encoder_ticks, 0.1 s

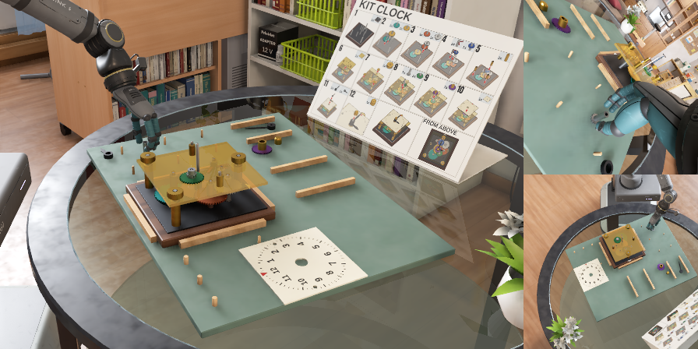R joints -56 13 -25 116 -40 55 108, 431 117 47, 0 0 -100, 62 -79 0, 28, tips 13 19 105, 20 59 105, 5 60 105. Torso joints 229. Base. Camera 575 -1084 649, 7 87 -49, 100 -6 3
1411,2192,1766,3373,1595,2670,3278,28,13,19,105,20,59,105,5,60,105,229,0,0,2048

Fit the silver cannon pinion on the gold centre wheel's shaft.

1411,2191,1766,3374,1595,2669,3278,21,13,25,105,20,54,105,5,55,105,229,0,0,2048
